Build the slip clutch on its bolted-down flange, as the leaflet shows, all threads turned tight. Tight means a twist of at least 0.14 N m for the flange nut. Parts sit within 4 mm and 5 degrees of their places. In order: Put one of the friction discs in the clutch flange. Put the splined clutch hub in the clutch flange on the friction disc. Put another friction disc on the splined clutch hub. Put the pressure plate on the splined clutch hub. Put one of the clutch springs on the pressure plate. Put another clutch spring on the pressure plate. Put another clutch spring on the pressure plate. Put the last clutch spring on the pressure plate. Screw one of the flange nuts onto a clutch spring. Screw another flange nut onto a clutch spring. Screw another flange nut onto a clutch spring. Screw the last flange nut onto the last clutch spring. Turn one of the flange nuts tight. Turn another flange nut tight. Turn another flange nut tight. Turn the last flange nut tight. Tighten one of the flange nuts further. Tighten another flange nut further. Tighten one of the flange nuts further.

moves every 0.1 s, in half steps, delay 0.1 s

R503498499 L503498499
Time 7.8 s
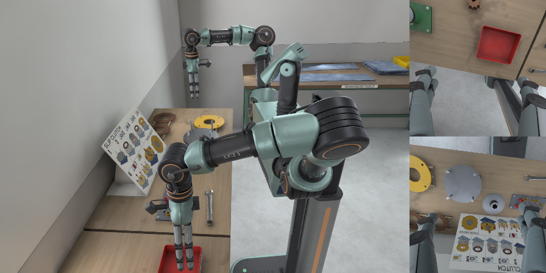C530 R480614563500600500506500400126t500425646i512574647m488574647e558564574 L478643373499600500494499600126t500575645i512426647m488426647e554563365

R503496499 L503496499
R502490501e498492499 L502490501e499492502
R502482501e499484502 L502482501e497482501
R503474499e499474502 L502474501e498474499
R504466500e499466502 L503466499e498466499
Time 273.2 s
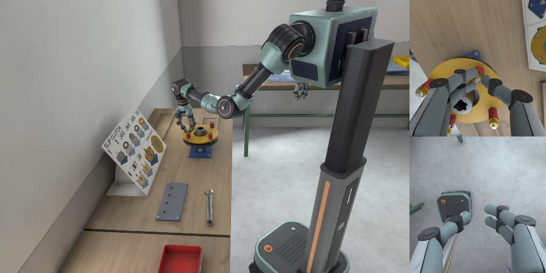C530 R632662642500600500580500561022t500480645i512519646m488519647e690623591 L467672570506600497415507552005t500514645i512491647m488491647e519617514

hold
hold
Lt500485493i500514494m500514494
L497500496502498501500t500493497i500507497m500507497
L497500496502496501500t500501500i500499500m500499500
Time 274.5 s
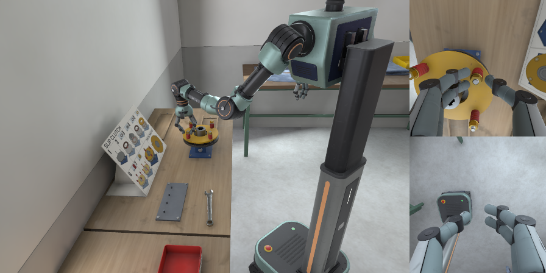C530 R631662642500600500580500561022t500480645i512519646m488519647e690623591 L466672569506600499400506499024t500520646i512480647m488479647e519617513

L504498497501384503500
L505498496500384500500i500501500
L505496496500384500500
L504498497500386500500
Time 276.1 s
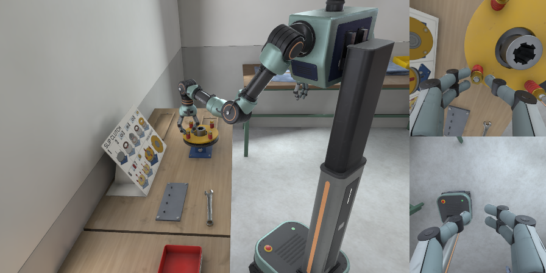C530 R631662642500600500580500561022t500480645i512519646m488519647e690623591 L468672570494600498597506523022t500520646i512481647m488481646e524621511

L499498502500386500500
L500498500499384502500
L498498499499386502500
L498496499499394502500
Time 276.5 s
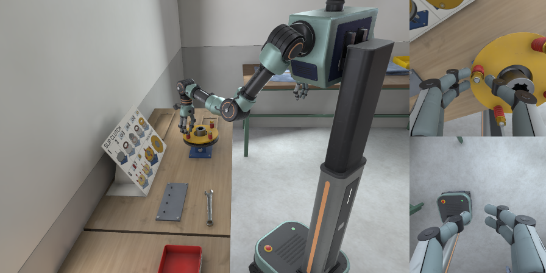C530 R631662642500600500580500561022t500480645i512519646m488519647e690623591 L467672570498600494548506587022t500520646i512481647m488481646e523620514

L499498497499430502500
hold
hold
hold
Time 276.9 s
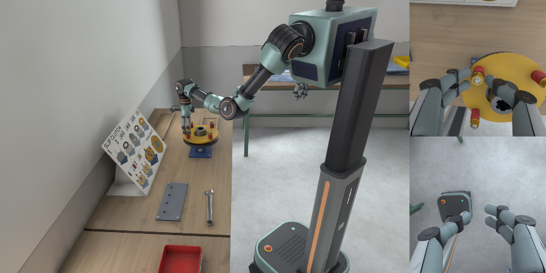C530 R631662642500600500580500561022t500480645i512519646m488519647e690623591 L467672570500600493510507599022t500520646i512481647m488481646e522619516

hold
Lt500495500i500504500m500504500
L500498500500498500500i500505500m500505500
Lt500494500i500505500
Lt500500499i500505500m500505500
L502498496500506500500i500505500m500505500
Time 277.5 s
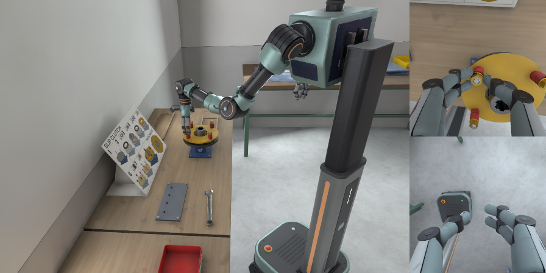C530 R631662642500600500580500561022t500480645i512519646m488519647e690623591 L467672570500600493509507599014t500516646i512485647m488484647e522619516

L502498496500510500500t500501500i500505500m500500499
L501498498503516499500i500505500m500499500
L503498499503522499500i500506500
L503498499500540500500i500506500
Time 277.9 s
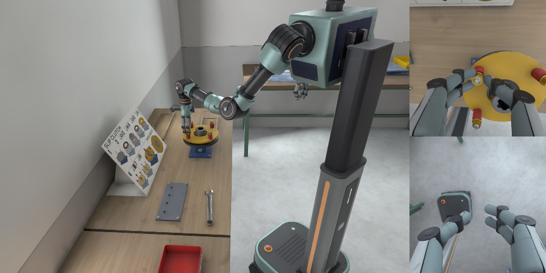C530 R631662642500600500580500561022t500480645i512519646m488519647e690623591 L467672570499600494516506599013t500517646i512489647m488486646e522619516

L504500497500562500500t500496498i500503498m500502499
L505500498501590498500t500493497i500505497m500505498
L506500496501608498500t500492497i500506497m500506498
L506500496500618500500i500508497
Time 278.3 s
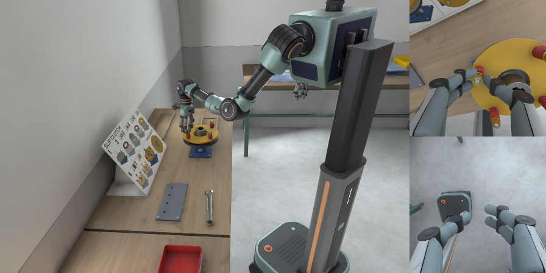C530 R631662642500600500580500561022t500480645i512519646m488519647e690623591 L467672570497600495557506582010t500516645i512490647m488486646e523620514

L505498494500620500500t500493498m500506498
L504498493501618498500t500492498i500509497m500507498
L504500493499618497500t500491497i500510496
L502500492501618498500m500508497
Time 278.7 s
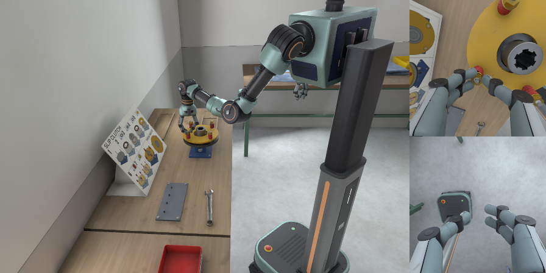C530 R631662642500600500580500561022t500480645i512519646m488519647e690623591 L468672570494600499599506511009t500515645i512491647m488487646e524621511

L502500492501618498500t500489496i500511496m500509497
L500500491500616500500
L498500490500616500500t500488495i500512495m500511496
L497500492498616499500
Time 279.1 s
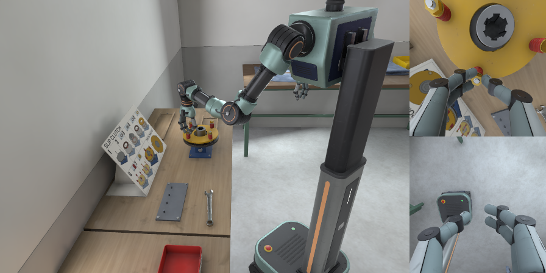C530 R631662642500600500580500561022t500480645i512519646m488519647e690623591 L468672570496600504573506432008t500514645i512491647m488487646e523621508

L496500494498616499500t500487494i500513494m500512495
L495500493501616498500
L494500495501616498500t500485493i500514494m500513494
L496500495500616500500
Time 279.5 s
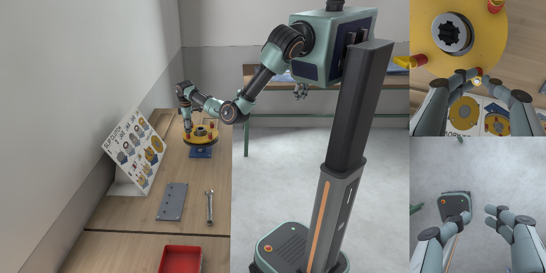C530 R632662642500600500580500561022t500480645i512519646m488519647e690623591 L468672569501600506497506400007t500514645i512492647m488487646e521620507

L495500497500614500500t500484493i500515494m500515494
L495500497500614500500
L496498500500618500500
L496500500500616500500
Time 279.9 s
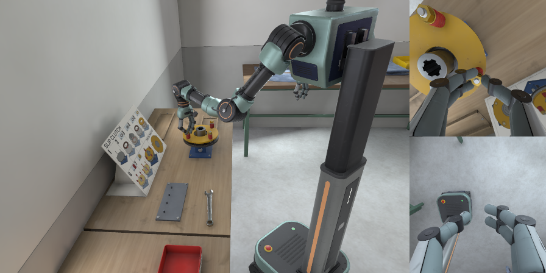C530 R632662642500600500580500561022t500480645i512519646m488519647e690623591 L467672569505600504423506437006t500513645i512492647m488487646e519618510

L497500501500614500500
L497500501500614500500
L499500502501616498500
L501498503501604498500
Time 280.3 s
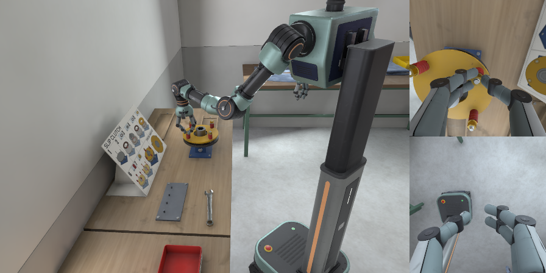C530 R631662642500600500580500561022t500480645i512519646m488519647e690624591 L467672569506600498401506516006t500513645i512492647m488487646e519617514

L502498501502566501500
L500498500502524501500
hold
hold
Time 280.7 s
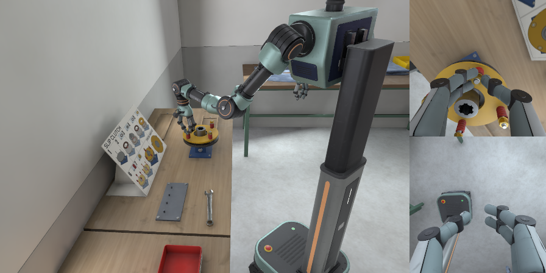C530 R631662642500600500580500561022t500480645i512519646m488519647e690624591 L466672570505600496421506561006t500513645i512493647m488487646e520617515

L500500500500498500500t500489495i500509495m500511495
L500500500500496500500t500497499i500503499m500503499
L500498500500494500500t500501500i500499500m500499500
L501498498500488500500t500502500i500498500m500498500
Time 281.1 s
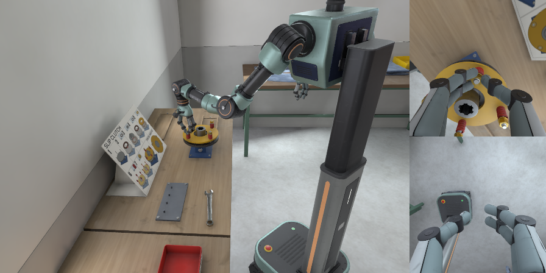C530 R631662642500600500580500561022t500480645i512519646m488519647e690623591 L466672570505600496421506561007t500513645i512492647m488486646e519617515

L501500498500472500500t500503500i500497500m500497500
L501500498500452500500t500505500i500495500m500496500
L502500496500424500500t500506500i500489499m500495499
L503498495499400502500t500503500i500488499
